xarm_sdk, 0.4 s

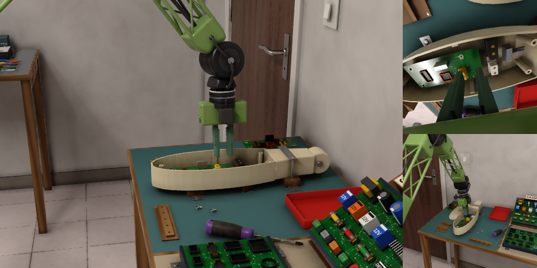R 875 -34 874, 0 -14 -99, 100 1 0, 21. Base. Camera 583 -1248 1414, 18 92 -36, 98 -19 0
arm.set_servo_cartesian([874.9, -34.0, 873.9, 180.0, 8.1, 90.7])
arm.set_gripper_position(168)
base.move(0.0, 0.0, 0.0)

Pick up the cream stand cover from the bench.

arm.set_servo_cartesian([920.5, 9.6, 881.4, 180.3, 32.6, 90.7])
